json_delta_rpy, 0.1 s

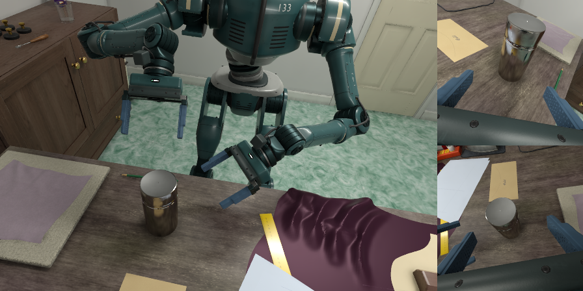R 532 -204 233, 72 9 -69, 12 -99 0, 110. L 553 -51 115, 46 -77 -45, -86 -51 0, 110. Camera 977 -31 613, -75 -4 -66, -13 99 9

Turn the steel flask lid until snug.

{"right": {"position": {"x": -2.9, "y": -1.4, "z": 2.0}}, "left": {"position": {"x": -2.1, "y": 2.7, "z": 3.0}, "rotation": {"roll": 0.8, "pitch": 0.2, "yaw": 0.6}}}
